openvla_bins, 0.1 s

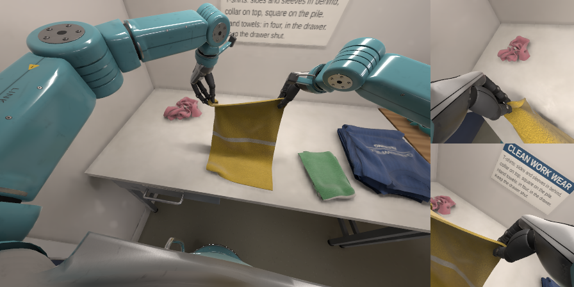R 223 -139 489, -18 49 85, 17 -84 52, 0, tips 15 37 125, 21 47 125, 4 48 126. L -22 -161 531, 33 73 59, 82 10 -57, 0, tips 16 -35 124, 22 -49 125, 5 -48 126. Base. Head 10 50. Camera 1396, 0 -64 -77

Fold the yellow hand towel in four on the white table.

129 127 135 130 129 127 0 128 128 128 128 128 128 128 128 128 129 127 135 131 128 132 0 128 128 128 128 128 128 128 128 128 128 128 128 128 128
